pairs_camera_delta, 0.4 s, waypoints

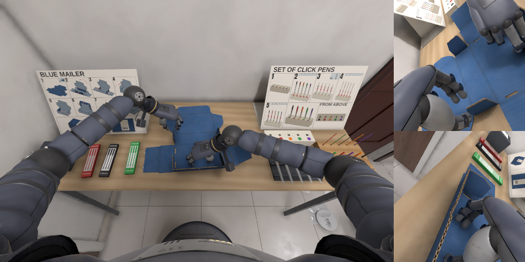R 16 136 708, -1 54 84, -100 3 -2, 54, tips 15 11 124, 23 83 125, 6 78 125, -10 41 59, -21 41 54. L -111 -15 730, 0 54 84, -99 12 -8, 23, tips 15 -28 124, 23 -65 125, 6 -65 125, -10 -41 66, -21 -39 60. Base. Head 0 54. Camera 670, 0 -59 -81

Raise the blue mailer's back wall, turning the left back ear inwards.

R: position x=+4 y=+6 z=+12 rotation rx=-0.3 ry=+0.3 rz=-0.4 grip=-14 thumb thumb_x=+0 thumb_y=+6 thumb_z=+0 index index_x=+0 index_y=-2 index_z=+1 middle middle_x=+0 middle_y=+1 middle_z=+0 ring ring_x=+0 ring_y=+0 ring_z=+1 little little_x=+0 little_y=-1 little_z=+2 | L: position x=-1 y=+1 z=+7 rotation rx=-0.1 ry=+0.0 rz=+0.0 grip=-2 thumb thumb_x=+0 thumb_y=-3 thumb_z=-1 index index_x=+1 index_y=+1 index_z=+0 middle middle_x=+0 middle_y=+1 middle_z=+0 little little_x=+0 little_y=+0 little_z=+0 | base forward=+0 left=+0 turn_left=+0.0
